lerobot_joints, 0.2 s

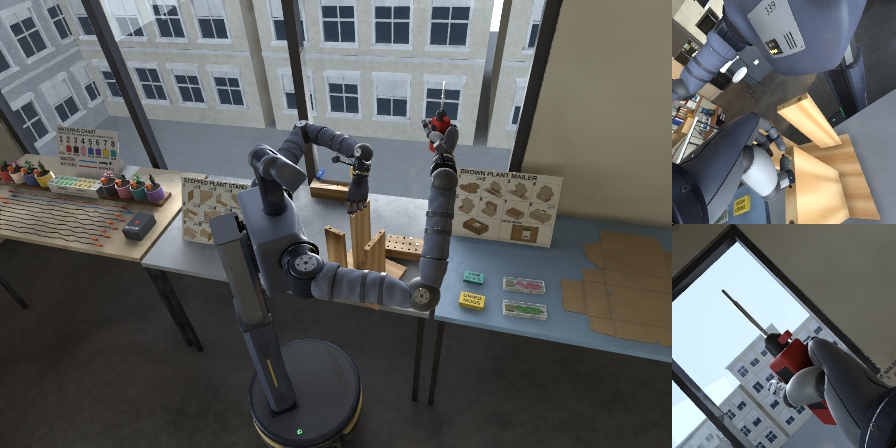R joints 87 38 -43 94 105 -32 69, 547 -48 1533, -15 99 7, 95 13 28, 0, tips 24 33 125, 21 47 113, 6 33 95, -8 32 95, -26 44 104. L joints 101 52 -91 118 -46 74 116, 351 118 1125, -2 -3 -100, 60 80 -4, 3, tips 18 -33 106, 19 -58 108, 7 -45 63, -10 -43 56, -22 -42 51. Torso joints 756. Base. Camera -78 -1076 2225, 21 71 -67, 93 -35 -8
{"right_j1.pos": 86.9, "right_j2.pos": 38.3, "right_j3.pos": -43.2, "right_j4.pos": 93.8, "right_j5.pos": 104.6, "right_j6.pos": -32.5, "right_j7.pos": 69.1, "right_grip.pos": 0, "right_thumb_x.pos": 23.8, "right_thumb_y.pos": 33.3, "right_thumb_z.pos": 124.6, "right_index_x.pos": 20.6, "right_index_y.pos": 46.8, "right_index_z.pos": 112.5, "right_middle_x.pos": 5.5, "right_middle_y.pos": 33.0, "right_middle_z.pos": 94.6, "right_ring_x.pos": -7.9, "right_ring_y.pos": 32.1, "right_ring_z.pos": 94.5, "right_little_x.pos": -26.2, "right_little_y.pos": 43.5, "right_little_z.pos": 104.0, "left_j1.pos": 100.7, "left_j2.pos": 52.1, "left_j3.pos": -91.4, "left_j4.pos": 117.9, "left_j5.pos": -46.1, "left_j6.pos": 74.5, "left_j7.pos": 115.5, "left_grip.pos": 3, "left_thumb_x.pos": 17.5, "left_thumb_y.pos": -33.2, "left_thumb_z.pos": 105.6, "left_index_x.pos": 18.8, "left_index_y.pos": -57.8, "left_index_z.pos": 107.9, "left_middle_x.pos": 6.6, "left_middle_y.pos": -45.2, "left_middle_z.pos": 63.2, "left_ring_x.pos": -10.4, "left_ring_y.pos": -42.7, "left_ring_z.pos": 55.8, "left_little_x.pos": -22.1, "left_little_y.pos": -41.9, "left_little_z.pos": 50.9, "t1.pos": 756.4, "forward.pos": 0.0, "left.pos": 0.0, "turn_left.pos": 0.0}

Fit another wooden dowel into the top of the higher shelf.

{"right_j1.pos": 87.1, "right_j2.pos": 38.3, "right_j3.pos": -43.2, "right_j4.pos": 93.8, "right_j5.pos": 104.6, "right_j6.pos": -32.7, "right_j7.pos": 69.1, "right_grip.pos": 0, "right_thumb_x.pos": 20.2, "right_thumb_y.pos": 53.7, "right_thumb_z.pos": 119.3, "right_index_x.pos": 19.4, "right_index_y.pos": 32.9, "right_index_z.pos": 104.2, "right_middle_x.pos": 6.1, "right_middle_y.pos": 26.0, "right_middle_z.pos": 77.7, "right_ring_x.pos": -5.9, "right_ring_y.pos": 25.0, "right_ring_z.pos": 84.7, "right_little_x.pos": -16.8, "right_little_y.pos": 35.7, "right_little_z.pos": 98.3, "left_j1.pos": 101.3, "left_j2.pos": 52.2, "left_j3.pos": -90.9, "left_j4.pos": 117.4, "left_j5.pos": -45.4, "left_j6.pos": 75.4, "left_j7.pos": 115.6, "left_grip.pos": 9, "left_thumb_x.pos": 17.6, "left_thumb_y.pos": -30.3, "left_thumb_z.pos": 106.2, "left_index_x.pos": 17.8, "left_index_y.pos": -63.1, "left_index_z.pos": 107.9, "left_middle_x.pos": 6.6, "left_middle_y.pos": -44.6, "left_middle_z.pos": 68.8, "left_ring_x.pos": -10.4, "left_ring_y.pos": -41.7, "left_ring_z.pos": 59.8, "left_little_x.pos": -21.1, "left_little_y.pos": -39.8, "left_little_z.pos": 55.5, "t1.pos": 756.7, "forward.pos": 0.1, "left.pos": 0.0, "turn_left.pos": 0.0}
